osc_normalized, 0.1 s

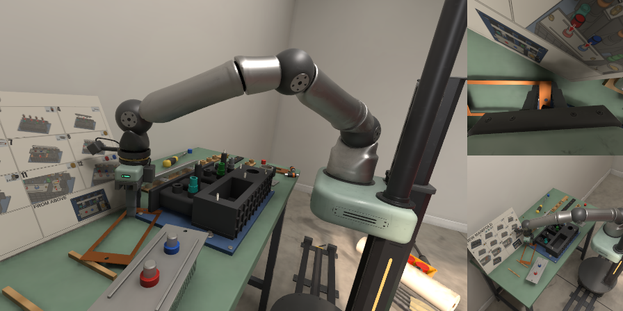R 531 467 15, 2 -1 -100, 49 -87 2, 24. Base. Camera 136 852 311, 35 -90 -26, -91 -39 12

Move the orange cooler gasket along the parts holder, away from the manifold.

[0.000, 0.000, 0.000, 0.000, 0.000, 0.000, 1.00, 0.000, 0.000, 0.000]
